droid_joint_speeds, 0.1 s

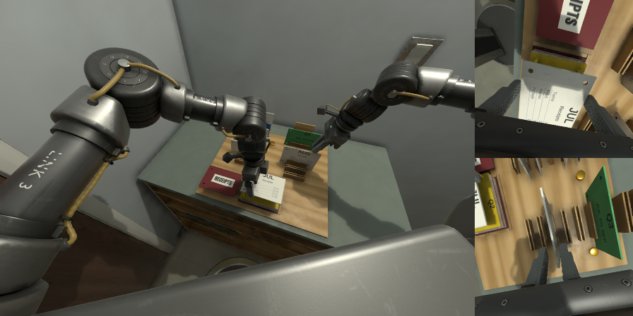R joints 111 66 -115 112 -64 10 77, 483 -393 154, 15 27 -95, 87 -50 0, 20. L joints 102 -17 -111 88 -58 14 -103, 409 -135 100, -7 -11 -99, 86 -50 0, 104. Torso joints 801. Base. Camera 125 -16 611, 62 -11 -78, -18 -98 0

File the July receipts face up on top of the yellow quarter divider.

[0.00, 0.05, 0.00, 0.00, -0.01, 0.00, -0.04, 0.82, 0.00, -0.03, 0.00, -0.02, -0.01, 0.01, 0.01, 0.14, 0.000, 0.000, 0.000, 0.00]
